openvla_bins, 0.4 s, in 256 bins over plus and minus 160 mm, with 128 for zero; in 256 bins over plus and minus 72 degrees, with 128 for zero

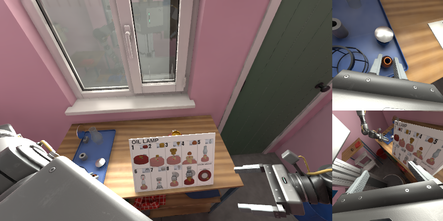R 223 228 398, -83 27 48, 33 -45 83, 110. L -399 362 732, 28 13 95, 91 29 -31, 30. Base. Camera 1575, 0 -73 -68

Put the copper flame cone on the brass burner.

128 128 128 128 128 128 255 136 98 117 128 131 131 0 128 128 128
